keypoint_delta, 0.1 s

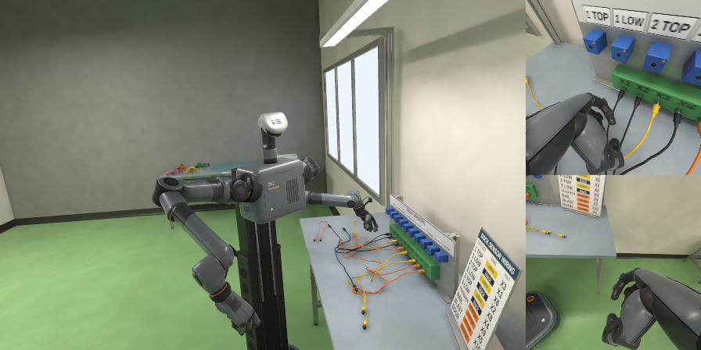R -120 656 882, -9 91 40, 81 31 -50, 12, tips 18 26 107, 26 66 109, 6 44 75, -13 40 67. L 539 748 1695, 4 83 -55, -62 -42 -67, 12, tips 17 -27 108, 26 -67 109, 6 -43 75, -13 -40 66. Base. Camera 849, -2 22 98, 100 9 0

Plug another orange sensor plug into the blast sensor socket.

R501499501496500502503502497t500500500i500500500m500500499r500500501 L509499476465505513469500496t499500500i500500500m500500500r500500499 B500500500
